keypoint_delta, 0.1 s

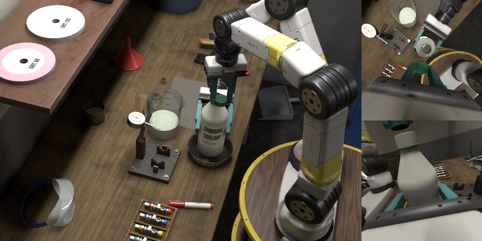R 178 1326 1354, -11 26 -96, -99 0 11, 84. L 186 1163 1319, 0 100 0, 98 0 19, 39. Camera 1461, 4 69 72, 100 -6 0

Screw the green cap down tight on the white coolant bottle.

R500512500494501502506501501 L501502503491499500507499503
